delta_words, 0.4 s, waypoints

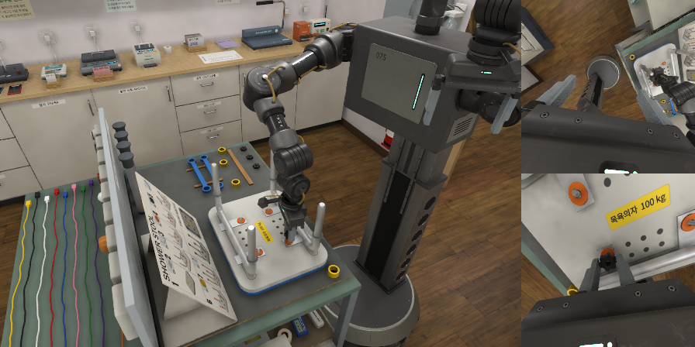R 85 796 724, 0 100 0, -24 0 97, 29. L 385 319 574, 0 100 0, -96 0 29, 110. Base. Camera 876, 0 61 79, 100 1 0

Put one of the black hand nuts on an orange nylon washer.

R right 1 down 8 near 1 close 29 L right 0 B500500500
